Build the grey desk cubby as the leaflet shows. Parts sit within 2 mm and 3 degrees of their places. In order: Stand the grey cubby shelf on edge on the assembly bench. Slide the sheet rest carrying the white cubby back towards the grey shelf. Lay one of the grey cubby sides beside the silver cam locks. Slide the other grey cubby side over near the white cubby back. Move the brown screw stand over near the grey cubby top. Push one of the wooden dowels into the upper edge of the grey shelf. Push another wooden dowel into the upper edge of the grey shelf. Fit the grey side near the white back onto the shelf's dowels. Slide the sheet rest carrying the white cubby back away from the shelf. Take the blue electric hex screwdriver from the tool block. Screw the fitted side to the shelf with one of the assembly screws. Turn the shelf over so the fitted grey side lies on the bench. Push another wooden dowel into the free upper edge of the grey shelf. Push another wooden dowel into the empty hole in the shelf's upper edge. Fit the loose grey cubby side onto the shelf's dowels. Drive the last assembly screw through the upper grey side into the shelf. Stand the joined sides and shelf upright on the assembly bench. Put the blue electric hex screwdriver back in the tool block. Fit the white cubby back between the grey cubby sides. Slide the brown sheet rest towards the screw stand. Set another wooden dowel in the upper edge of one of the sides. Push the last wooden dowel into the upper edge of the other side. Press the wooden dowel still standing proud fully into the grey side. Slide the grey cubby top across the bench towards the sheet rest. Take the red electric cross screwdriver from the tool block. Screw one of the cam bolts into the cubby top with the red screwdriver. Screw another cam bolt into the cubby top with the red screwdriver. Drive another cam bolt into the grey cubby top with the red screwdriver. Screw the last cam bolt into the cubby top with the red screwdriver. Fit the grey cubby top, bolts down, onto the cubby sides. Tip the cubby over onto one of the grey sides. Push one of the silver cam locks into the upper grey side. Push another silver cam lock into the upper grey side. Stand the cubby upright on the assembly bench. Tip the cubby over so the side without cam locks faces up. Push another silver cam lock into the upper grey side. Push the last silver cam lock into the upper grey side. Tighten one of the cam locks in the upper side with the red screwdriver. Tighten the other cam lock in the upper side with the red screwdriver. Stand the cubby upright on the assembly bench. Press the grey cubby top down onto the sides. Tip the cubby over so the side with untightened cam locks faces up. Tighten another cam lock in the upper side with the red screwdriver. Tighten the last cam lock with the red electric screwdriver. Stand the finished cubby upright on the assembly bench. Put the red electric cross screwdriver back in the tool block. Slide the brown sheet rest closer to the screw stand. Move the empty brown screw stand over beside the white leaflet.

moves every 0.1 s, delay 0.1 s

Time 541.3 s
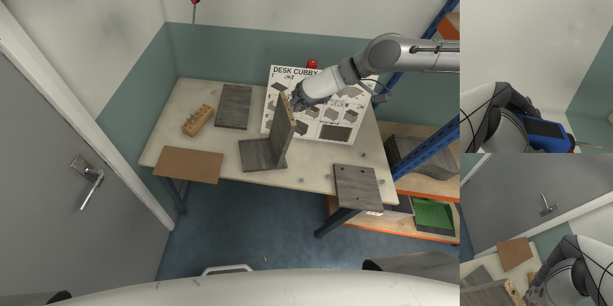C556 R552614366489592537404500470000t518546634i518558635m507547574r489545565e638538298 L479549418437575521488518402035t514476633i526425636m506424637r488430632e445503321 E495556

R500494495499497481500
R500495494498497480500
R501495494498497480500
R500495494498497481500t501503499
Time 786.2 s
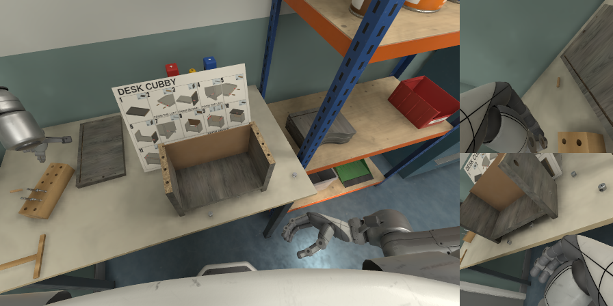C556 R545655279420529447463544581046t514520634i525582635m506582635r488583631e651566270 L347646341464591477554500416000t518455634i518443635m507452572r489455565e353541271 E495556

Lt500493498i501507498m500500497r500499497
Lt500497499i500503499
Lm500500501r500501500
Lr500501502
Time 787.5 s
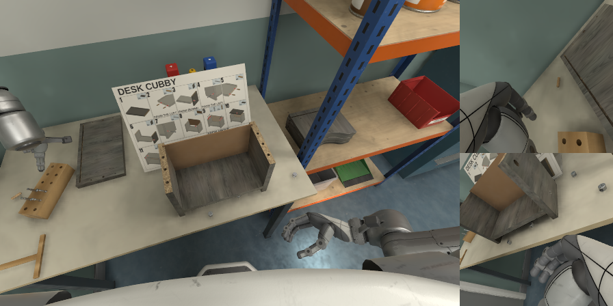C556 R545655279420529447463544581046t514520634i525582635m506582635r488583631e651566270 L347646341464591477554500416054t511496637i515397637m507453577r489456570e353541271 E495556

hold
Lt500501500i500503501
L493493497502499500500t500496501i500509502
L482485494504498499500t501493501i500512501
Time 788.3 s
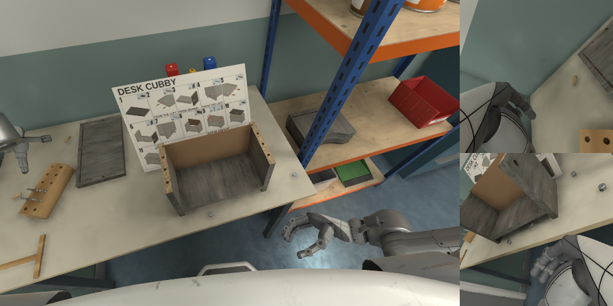C556 R545655279420529447463544581046t514520634i525582635m506582635r488583631e651566270 L337640338467593484556505418054t510499635i516405635m507453580r489457572e350536262 E495556

L471517482511501492500t501494499i500510490
L474522481510500492500t502491496i501510493
L478524478508498491500t502490493i501510497
L482524474505495490500t502490490i501510499
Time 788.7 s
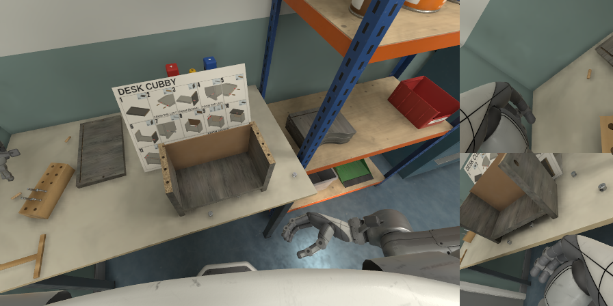C556 R545655279420529447463544581046t514520634i525582635m506582635r488583631e651566270 L325646332478597498557511419041t512492633i517418624m507453580r489457572e348537252 E495556

L486522473503493489500t502490492i501510500
L491520473501491489500t502490495i500505500
L494516476500491490500t502491498i501504500
L496512481499493492500t501493500i500502500
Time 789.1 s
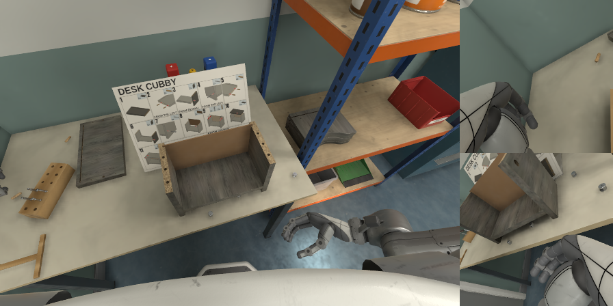C556 R545655279420529448463544582046t514520634i525582635m506582635r488583631e651566270 L320656322493600501566506425022t515480623i518430624m507453580r489457572e347539249 E495556

L498506489499496496500t501494500
L500502495
L501499498500499500500t501495500
Lt500499500i500501500
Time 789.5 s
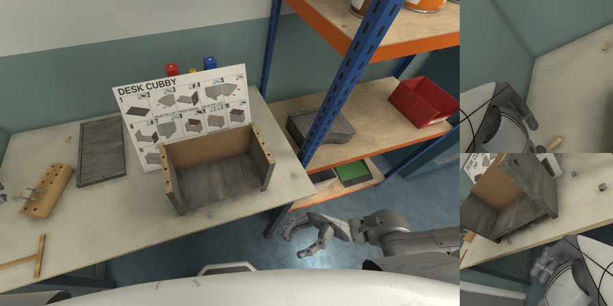C556 R545655279420529447463544581046t514520634i525582635m506582635r488583631e651566270 L319660316500600500571500430013t516472622i518431624m507453580r489457572e347540248 E495556

Lt500497499i501504498m500500499r500500499
Lt500498500i500501500m499500500r500500499
Lt500498500i500501500
Lt500496499i500503499m500500497r500500498
Lt500499500i500499500m500500501r500500501
Lm500500501r500500501
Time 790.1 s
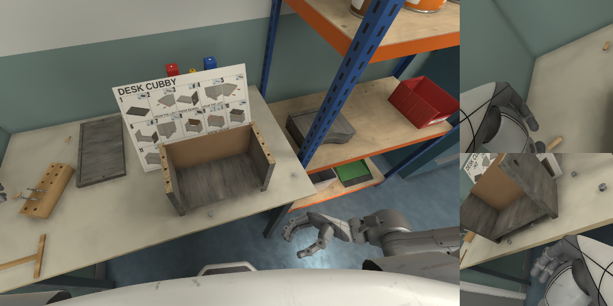C556 R545655279420529447463544581046t514520634i525582635m506582635r488583631e651566270 L319660316500600500571500430006t517466622i519435623m507453578r489457570e347540248 E495556

hold
hold
L500510499500498500500
L500520498500496500500
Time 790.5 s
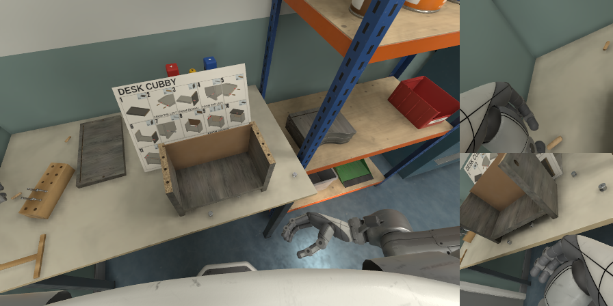C556 R545655279420529447463544581046t514520634i525582635m506582635r488583631e651566270 L319660316500600500572500430008t517467622i519432623m507453580r489457571e347540248 E495556

L500522498500496500500
L500515498500497500500
L500510499e502506509
L501508499e502505508
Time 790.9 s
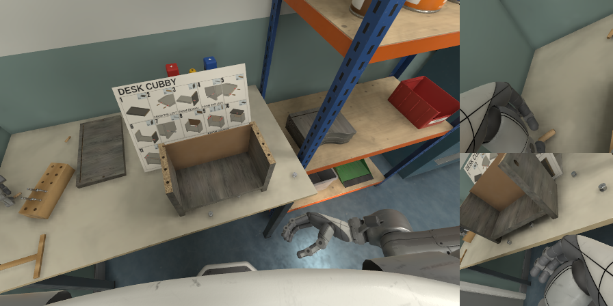C556 R545656279420529447463544581046t514520634i525582635m506582635r488583631e651566270 L318668316500600500575500434008t517467622i519432623m507453580r489457571e347546251 E495556

L501504500e501504504
hold
hold
hold
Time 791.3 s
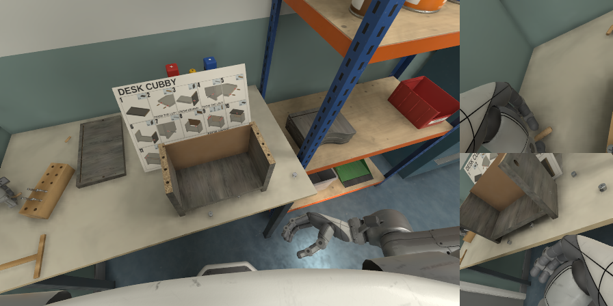C556 R545656279420529447463544581046t514520634i525582635m506582635r488583631e651566270 L318670316500600500575500434008t517467622i519432623m507453580r489457571e347547253 E495556

hold
L501500499
hold
L500500499
L500500499
hold
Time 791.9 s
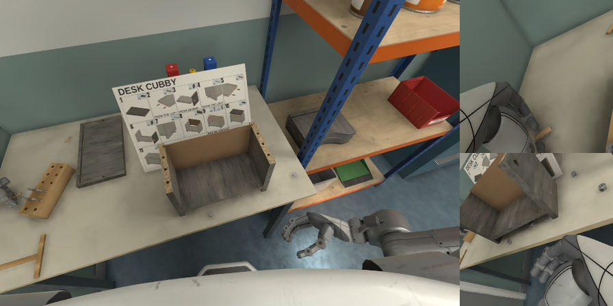C556 R545656279420529447463544581046t514520634i525582635m506582635r488583631e651566270 L318671316500600500575500434008t517467622i519432623m507453580r489457571e347548253 E495556

L501500499
hold
Li499499501
Lt500499500i499501501
Lt501496500i500504500
L501500499
Lt501496500i501505500
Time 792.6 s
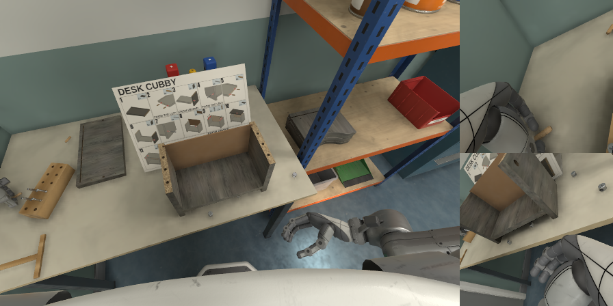C556 R545656279420529447463544581046t514520634i525582635m506582635r488583631e651566270 L318671316500600500575500434005t517465622i518434623m507453580r489457571e347548253 E495556

Lt501496500i501504500
Lt500496501i500504501
Lt501496500i500504500
Lt501495500i500504501
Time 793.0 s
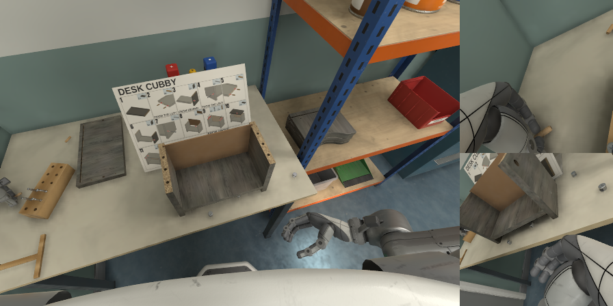C556 R545656279420529447463544581046t514520634i525582635m506582635r488583631e651566270 L318671316500600500575500434000t518460623i519439623m507453580r489457571e347548253 E495556

Lt500497500i500502501
Lt500497499i500502499m500500499r500500499
Lt501495497i501504497m500500497r500500497
Lm500500496
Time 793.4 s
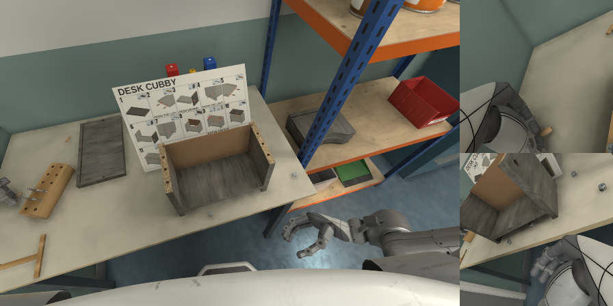C556 R544656280420529447463544581046t514520634i525582635m506582635r488583631e651566270 L318671316500600500575500434000t518458623i519440624m507453580r489456571e347548253 E495556

Lt501494498i501505498r500500497
Lt500495499m500500497r500500497
Lt500495499m500500497r500500497
Lm500500497r500500497
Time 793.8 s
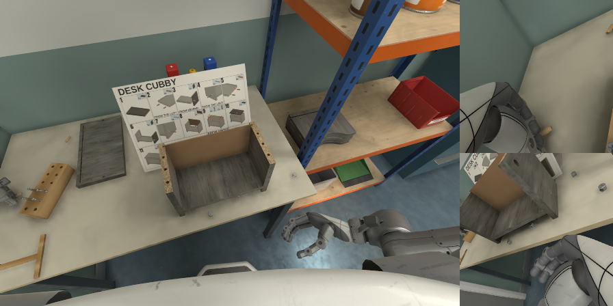C556 R545656280420529447463544581046t514520634i525582635m506582635r488583631e651566270 L318671316500600500575500434000t518457622i520440623m507453575r489456567e347548253 E495556

Lm500500497r500499497
L500499499
L501496499m500499497r500499498
L501492499
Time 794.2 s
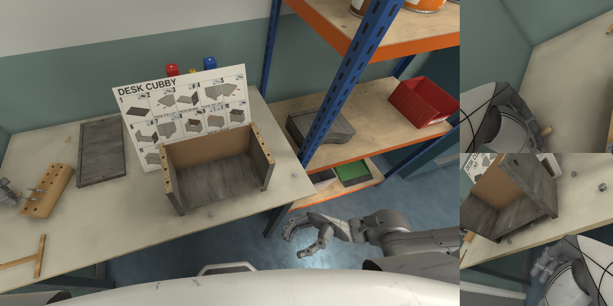C556 R545656279420529447463544581046t514520634i525582635m506582635r488583631e651566270 L318671316500600500575500434000t518457622i519440623m507453572r489456563e347548253 E495556

L500490499
L500489499
L501489499
L501490500
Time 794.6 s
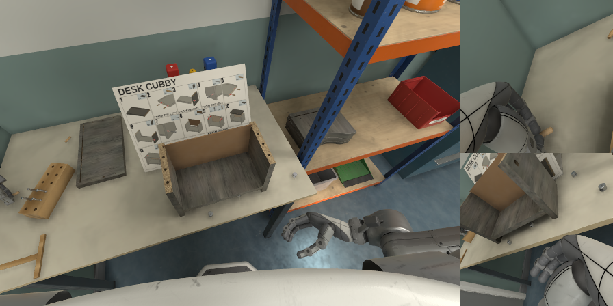C556 R545656279420529447463544581046t514520634i525582635m506582635r488583631e651566270 L318667316500600500575500434000t518457622i519441623m507452570r489455562e347545252 E495556

L501490500
L500490499
L500493499
hold
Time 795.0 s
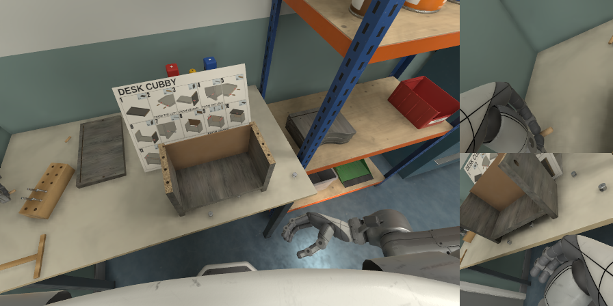C556 R545656279420529447463544581046t514520634i525582635m506582635r488583631e651566270 L318663316500600500575500434000t518457622i519441623m507452570r489455562e347543250 E495556

hold
hold
L507486500
L513473501
L519463503499498499500
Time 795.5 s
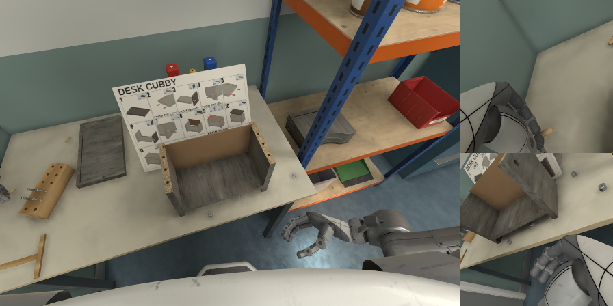C556 R545656279420529447463544581046t514520634i525582635m506582635r488583631e651566270 L319662316500600500575500434000t518457623i519441623m507452570r489455562e347541249 E495556

L522462507497496498500
L523467514495492496500
L522475520493489494500
L521481523492487493500
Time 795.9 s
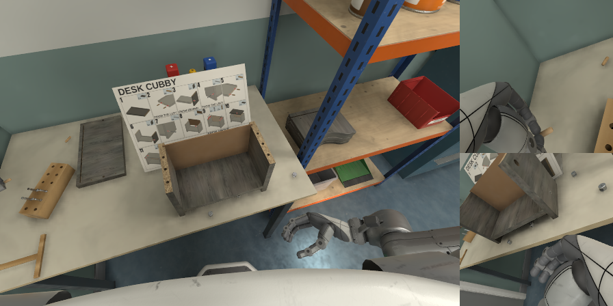C556 R544656280420529447463544582046t514520634i525582635m506582635r488583631e651566271 L327647320503600497579496439000t518457623i519441623m507452570r489455562e347533246 E495556

L521482524492487492500
L521481523492487493500
L521480522492488493500
L521481521492488493500
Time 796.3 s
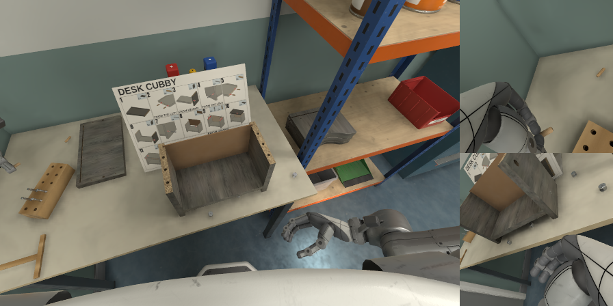C556 R545656279420529447463544581046t514520634i525582635m506582635r488583631e651566270 L336640329514598488588482455000t518457622i519441623m507452570r489455562e349534253 E495556

L521481522492487493500
L521482522492487493500e509503531
L520482522492487493500e511502534
L520481522492487494500
